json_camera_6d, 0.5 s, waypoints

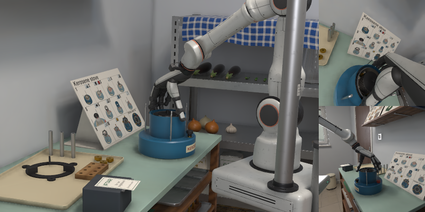R 29 29 2011, -1 98 22, -68 -17 71, 136, tips 22 -19 174, 31 146 177, 6 145 178, -18 138 173, -39 135 152. Base. Camera 607, 2 -98 -21
{"arm": {"position": [0.029, 0.029, 2.011], "rotation": [-0.734, 0.141, -0.664, -0.679, -0.170, 0.715], "gripper": 0.136, "thumb": [0.022, -0.019, 0.174], "index": [0.031, 0.146, 0.177], "middle": [0.006, 0.145, 0.178], "ring": [-0.018, 0.138, 0.173], "little": [-0.039, 0.135, 0.152]}, "base": [0.000, 0.000, 0.000]}

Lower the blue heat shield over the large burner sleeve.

{"arm": {"position": [0.029, 0.019, 2.009], "rotation": [-0.734, 0.141, -0.664, -0.679, -0.170, 0.714], "gripper": 0.136, "thumb": [0.020, -0.023, 0.172], "index": [0.030, 0.158, 0.173], "middle": [0.006, 0.154, 0.175], "ring": [-0.018, 0.155, 0.170], "little": [-0.039, 0.148, 0.145]}, "base": [0.000, 0.000, 0.000]}
